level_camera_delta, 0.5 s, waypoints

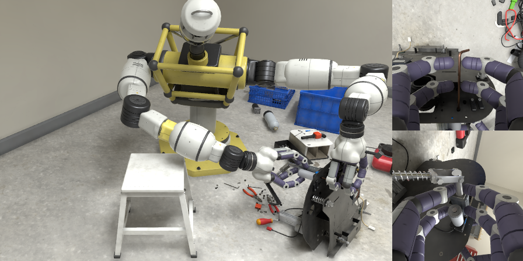R 474 875 1226, 94 29 20, 23 -93 30, 12, tips 29 -15 234, 29 23 235, -29 28 234, -29 -31 234. L 618 847 1059, 11 99 -13, -70 -2 -71, 14, tips 30 20 211, 29 -20 210, -29 -20 210, -29 20 210. Camera 1221, 1 49 87, 100 -2 0

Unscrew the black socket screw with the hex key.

R499500499500499501488t500522490i500455474m500466487r499538484 L493497495455511546501t500500499i500500499m500500499r500500500
